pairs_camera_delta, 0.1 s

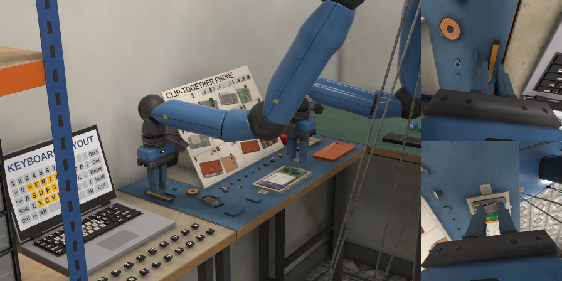R 258 49 1803, 3 94 34, 78 19 -60, 26. L -145 127 1667, 4 94 33, -63 28 -73, 17. Base. Camera 706, -3 -94 -33

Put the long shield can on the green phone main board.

R: position x=-9 y=+22 z=-17 rotation rx=-0.5 ry=+0.0 rz=+0.2 grip=-4 | L: position x=+0 y=+0 z=+0 rotation rx=+0.2 ry=+0.0 rz=+0.5 | base forward=+0 left=+0 turn_left=+0.0
